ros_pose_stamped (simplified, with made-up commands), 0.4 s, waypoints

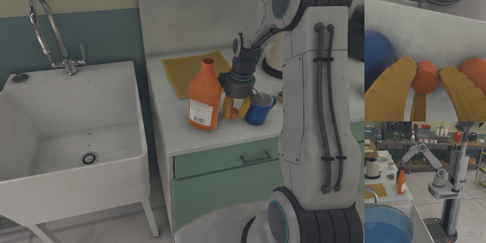R 480 -66 922, 0 0 -100, -44 90 0, 36. Camera -28 231 1452, 68 -16 -71, -22 -97 1
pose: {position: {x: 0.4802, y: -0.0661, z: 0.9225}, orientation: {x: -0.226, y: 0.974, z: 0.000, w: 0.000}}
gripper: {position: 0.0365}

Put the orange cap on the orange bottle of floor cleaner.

pose: {position: {x: 0.4761, y: -0.0724, z: 1.0673}, orientation: {x: -0.329, y: 0.944, z: 0.001, w: -0.002}}
gripper: {position: 0.0019}
